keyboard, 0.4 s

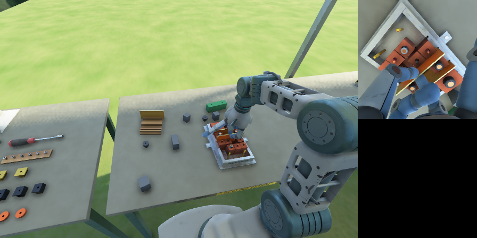R 240 571 465, 0 100 3, -18 -3 98, 0, tips 0 -10 157, 129 0 133, 0 7 157, 24 0 99. Base. Camera 651, 0 71 70, 100 0 0

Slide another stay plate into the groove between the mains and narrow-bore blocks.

> f9
